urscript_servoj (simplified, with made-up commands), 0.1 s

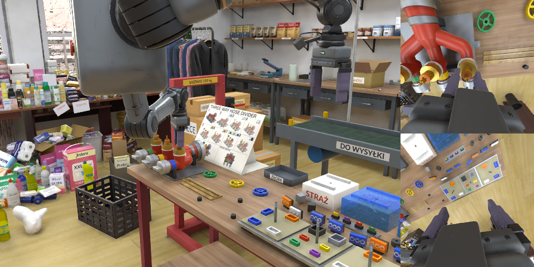R joints 115 15 -113 86 -76 26 160, 529 -78 453, 0 0 -100, 0 -100 0, 94. L joints 9 10 55 88 -12 -102 -44, 317 617 157, -2 0 -100, 0 -100 0, 34. Torso joints 657. Base. Camera -109 -877 606, 32 91 -25, 94 -34 -2
right: servoj([2.0150, 0.2535, -1.9732, 1.5037, -1.3178, 0.4475, 2.7909])
right: rq_move(0)
left: servoj([0.1490, 0.1690, 0.9643, 1.5436, -0.2084, -1.7771, -0.7724])
left: rq_move(162)
set_torso([0.657])
set_base([0.000, 0.000, 0.0000])

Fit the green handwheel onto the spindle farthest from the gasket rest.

right: servoj([2.0155, 0.2535, -1.9737, 1.5029, -1.3180, 0.4477, 2.7899])
left: servoj([0.1684, 0.1774, 0.9376, 1.5269, -0.2299, -1.7797, -0.7960])
left: rq_move(54)
set_base([0.000, 0.000, 0.0001])
